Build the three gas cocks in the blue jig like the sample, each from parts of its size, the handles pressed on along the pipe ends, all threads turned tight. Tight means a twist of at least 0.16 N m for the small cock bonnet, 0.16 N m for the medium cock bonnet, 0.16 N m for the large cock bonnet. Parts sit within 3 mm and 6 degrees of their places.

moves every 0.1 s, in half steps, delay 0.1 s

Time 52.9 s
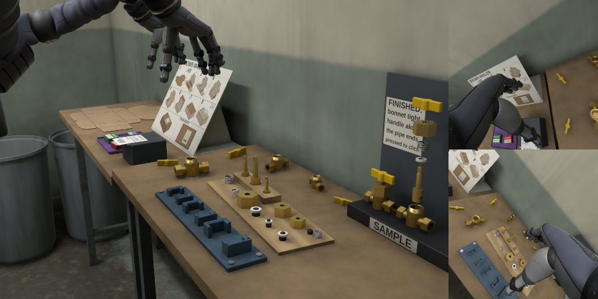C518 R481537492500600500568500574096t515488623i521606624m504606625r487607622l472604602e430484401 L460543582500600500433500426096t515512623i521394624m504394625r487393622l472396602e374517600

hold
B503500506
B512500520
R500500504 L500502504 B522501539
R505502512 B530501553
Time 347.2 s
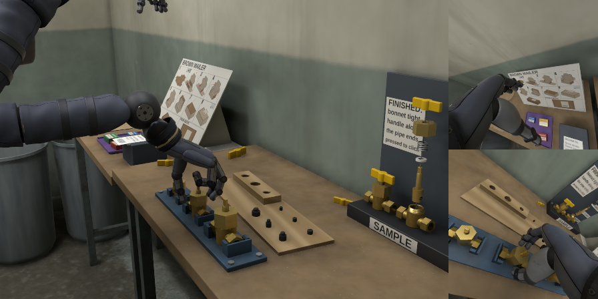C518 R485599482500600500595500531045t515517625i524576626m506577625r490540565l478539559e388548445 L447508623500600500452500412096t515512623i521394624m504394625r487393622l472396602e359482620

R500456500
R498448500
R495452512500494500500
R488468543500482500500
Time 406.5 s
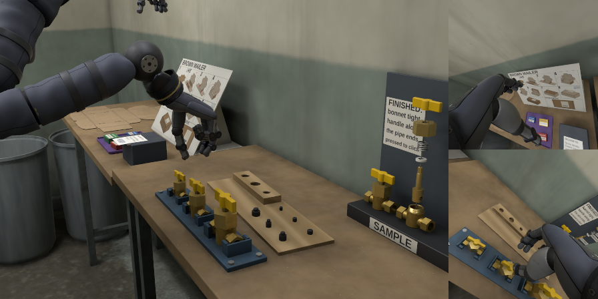C518 R483578489500600500585500552029t515525625i523568625m506569625r490540565l479539559e393549443 L447508623500600500452500412096t515512623i521394624m504394625r487393622l472396602e359482620

R460546574t500501500i500501500m500500501r500500501l500500501e490492495
R469538558t500502500i500499500m500499500r500500499l500500499e499492490
R478526539t500499500r500500501l500500501e504496494
R489514521e502498496
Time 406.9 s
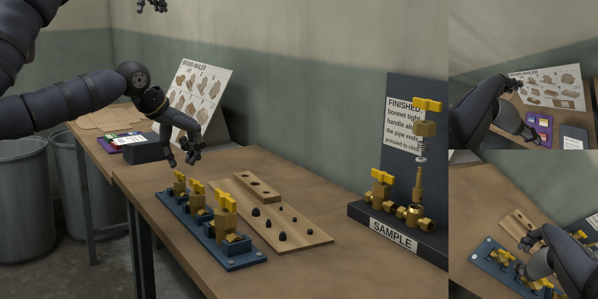C518 R474588505500600499585500552026t515528624i523568625m506568625r490540565l478539559e390549445 L447508623500600500452500412096t515512623i521394624m504394625r487393622l472396602e359482620

R496504506e502498498
Re500498498
hold
R500502498
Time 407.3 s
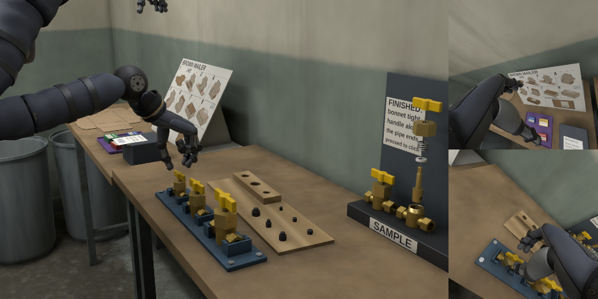C518 R473590508500600500585500552025t515527624i523567625m506568625r490540566l478539560e391549444 L447508623500600500452500412096t515512623i521394624m504394625r487393622l472396602e359482620

R500514500500498500500e507494488
R500526500e515486477
R502528500e519484473
R500526500e519484477
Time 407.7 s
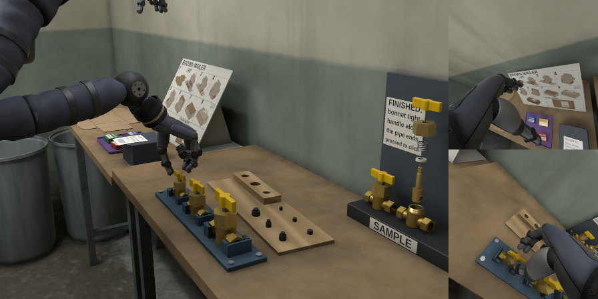C518 R473594508500600500585500553026t515527624i523567625m506568625r490540566l478539560e392547442 L447508623500600500452500412096t515512623i521394624m504394625r487393622l472396602e359482620

R500516500
R500506500
hold
hold
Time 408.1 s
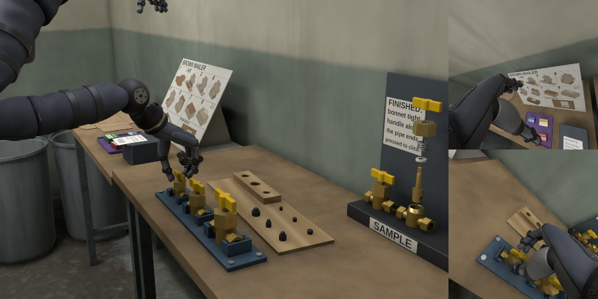C518 R473597508500600500585500553026t515527624i523567625m506568625r490540566l478539560e395546439 L447508623500600500452500412096t515512623i521394624m504394625r487393622l472396602e359482620

Rt500503500i500496500m500496500
Rt500504500i500495500m500495500
Ri500495500
Rt500503500i500495500m500495500
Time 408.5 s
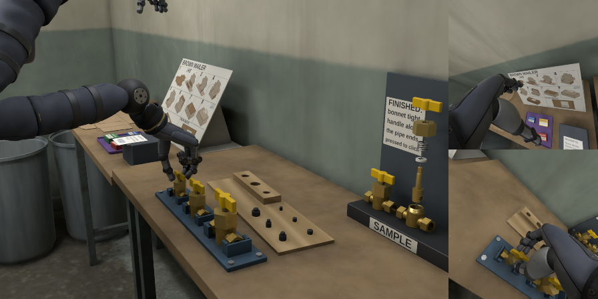C518 R473597508500600500585500553020t515529624i523564625m506564625r490540566l478539560e395546439 L447508623500600500452500412096t515512623i521394624m504394625r487393622l472396602e359482620

Rt500503500i500495500m500495500
Rt500503500i500495500m500495500
Rt500503500i500495500m500495500
Rt500503500i500494500m500495500
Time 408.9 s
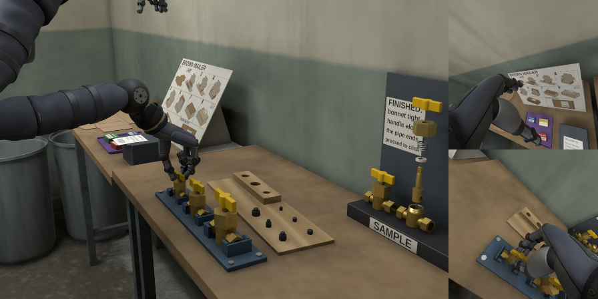C518 R473597508500600500585500553010t515533624i524558626m506558625r490540566l478539560e395546439 L447508623500600500452500412096t515512623i521394624m504394625r487393622l472396602e359482620

Rt500504500i500500499m500495500
Rt500502499i500498499m500499499
Rt500507498i499496498m500498498r500500498l501501498
Rt500504498i499496499m500499498r500500497
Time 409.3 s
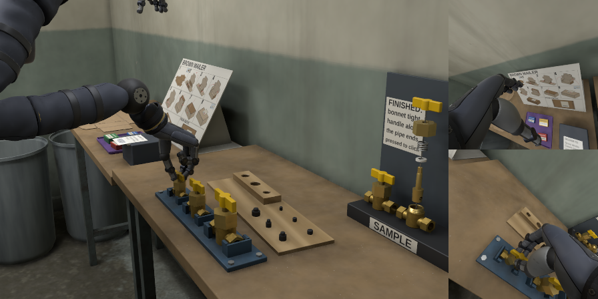C518 R473597508500600500585500553008t515534624i524556626m507556626r490540566l478539560e395546439 L447508623500600500452500412096t515512623i521394624m504394625r487393622l472396602e359482620

Rt500504499l501500497
R498498500500506500500r500500497l500500498e498502502
R498498500500512500500r500500497l500500498e494504506
Rl500501498
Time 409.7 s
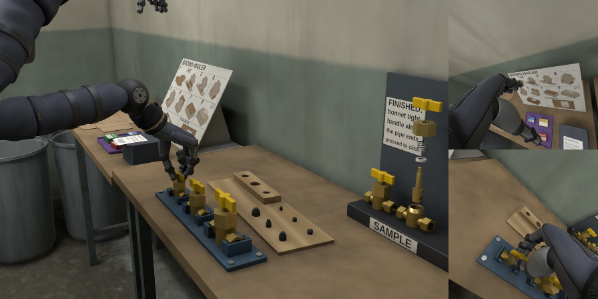C518 R473597508500600500586500551007t515534624i524556625m507556625r490540562l479540556e395546439 L447508623500600500452500412096t515512623i521394624m504394625r487393622l472396602e359482620

hold
R500500498500502500500r500501499
hold
R500500500
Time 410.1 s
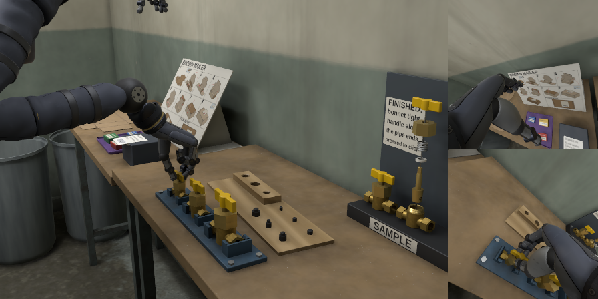C518 R473597508500600500588500548007t515534624i524556625m507556625r490541560l479540555e394546440 L447508623500600500452500412096t515512623i521394624m504394625r487393622l472396602e359482620

R500500500500498500500
R500500500500496500500t501503499i500498499m499499500
R500500500500494500500
hold
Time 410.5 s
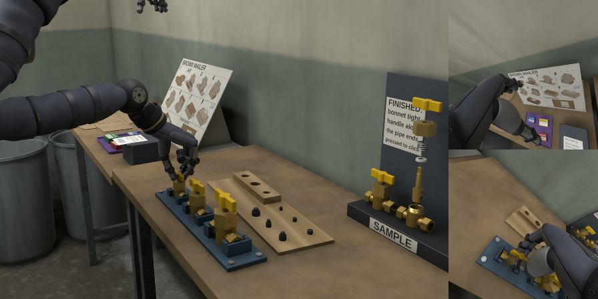C518 R473597508500600500587500549007t515534624i524556625m506556625r490541560l479540555e394546440 L447508623500600500452500412096t515512623i521394624m504394625r487393622l472396602e359482620

Rm500499500
Rr499500501
Rl500500501
Rt500502500r500500501
Rt500501500i500499500r501500500l501500500
R500498500t500499500i500501500m500501500r501500499l500500499
Rt500498500i500502500m500503500r500500499
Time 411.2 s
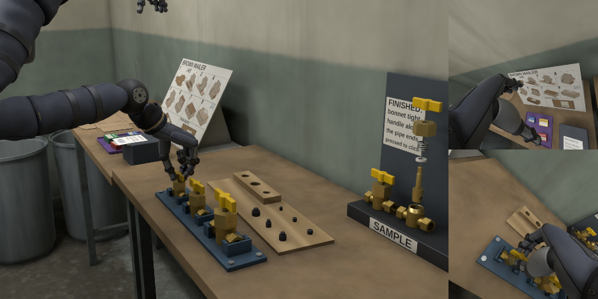C518 R473597508500600500586500551007t515534624i524556625m506556625r490541561l478540555e395545439 L447508623500600500452500412096t515512623i521394624m504394625r487393622l472396602e359482620

Rt500497500i500504500m500504500
Rt500496500i500505500m500505500
Rt500488500i500514500m500514500r500500502l500500502
Rt500482500i500520500m500520500r500499504
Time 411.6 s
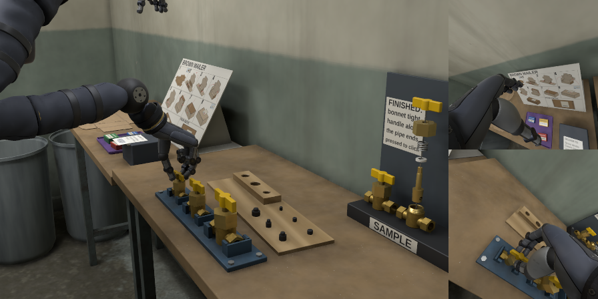C518 R473597508500600500586500551016t515529624i524561625m506561625r490541560l478540554e395545439 L447508623500600500452500412096t515512623i521394624m504394625r487393622l472396602e359482620

Rt500487500m500516500r500499504
Rl500500502
Rr500500502
Rl501499503
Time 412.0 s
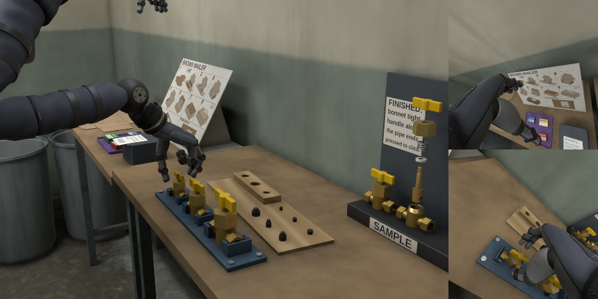C518 R473597508500600500586500551049t515515624i524579625m506579625r490540564l478540557e395545439 L447508623500600500452500412096t515512623i521394624m504394625r487393622l472396602e359482620

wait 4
R500496500
R500480500
R500460496500498500500
R507444484500494500500
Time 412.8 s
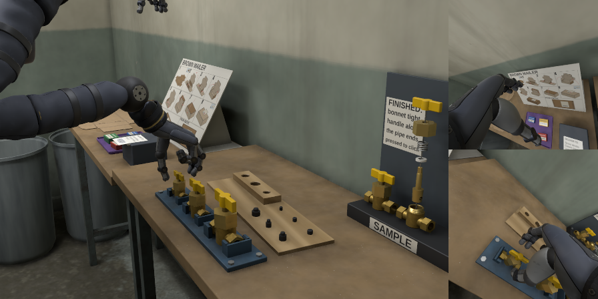C518 R473595508500600500586500551050t515515624i524580625m506579625r490540566l479539560e395545438 L447508623500600500452500412096t515512623i521394624m504394625r487393622l472396602e359482620

R518436469500486500500
R531436448500476502500e546428433
R542440430500466502500e533428444
R548442421500464500500e518446463
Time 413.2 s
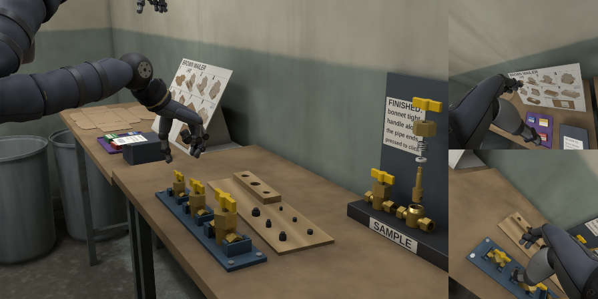C518 R476583503500600500582500557050t515515624i524580625m506579625r490540566l479539560e403535428 L447508623500600500452500412096t515512623i521394624m504394625r487393622l472396602e359482620

R546442421500464500500e515472481
R544442423500464500500e520500497
R542444430500466500500e528520506
R535456444502472500500e533524510
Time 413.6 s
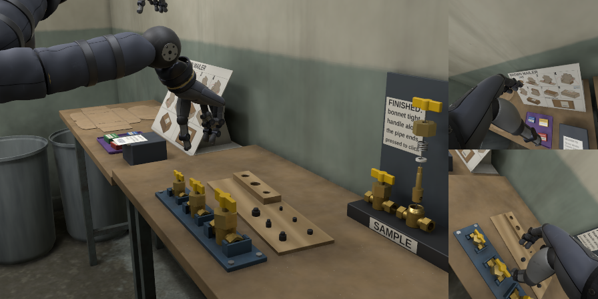C518 R487569484500600499561501579050t515515624i524580625m506579625r490540566l479539560e407528423 L447508623500600500452500412096t515512623i521394624m504394625r487393622l472396602e359482620

R526470461502480500500e529520510
R513484479500490500500e518510505
R502494494498496500500e506502502
hold
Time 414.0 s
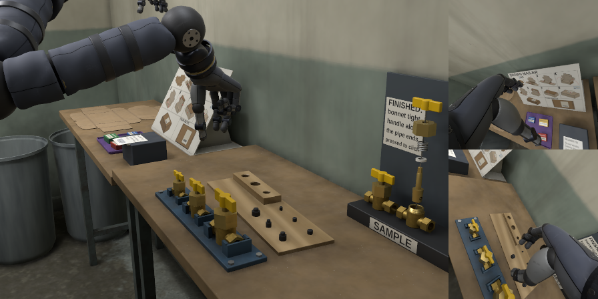C518 R494562475500600501548499588050t515515624i524580625m506579625r490540566l479539560e413532425 L447508623500600500452500412096t515512623i521394624m504394625r487393622l472396602e359482620

hold
hold
hold
hold
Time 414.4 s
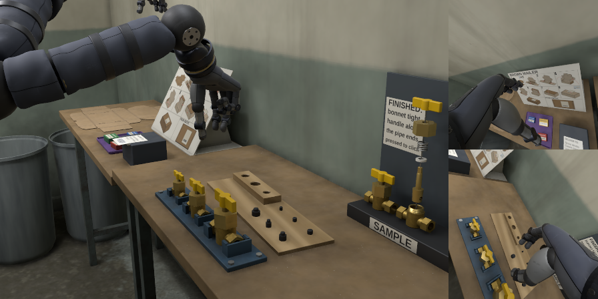C518 R493562475500600500548500588050t515515624i524580625m506579625r490540566l479539560e413532425 L447508623500600500452500412096t515512623i521394624m504394625r487393622l472396602e359482620

hold
hold
hold
hold
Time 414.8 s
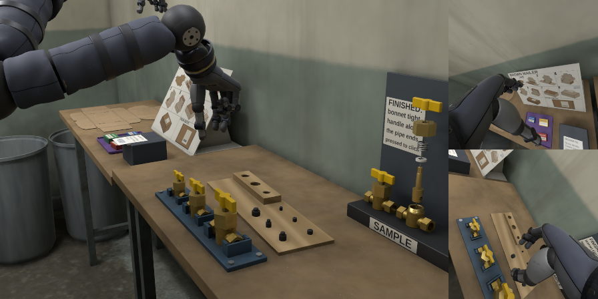C518 R493562475500600500548500588050t515515624i524580625m506579625r490540566l479539560e413532425 L447508623500600500452500412096t515512623i521394624m504394625r487393622l472396602e359482620

hold
hold
R500500500
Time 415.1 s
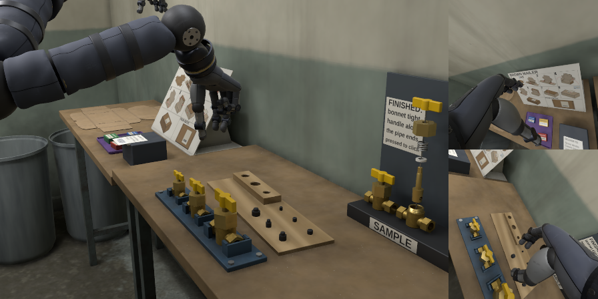C518 R493562475500600500548500588050t515515624i524580625m506579625r490540566l479539560e413532425 L447508623500600500452500412096t515512623i521394624m504394625r487393622l472396602e359482620

done
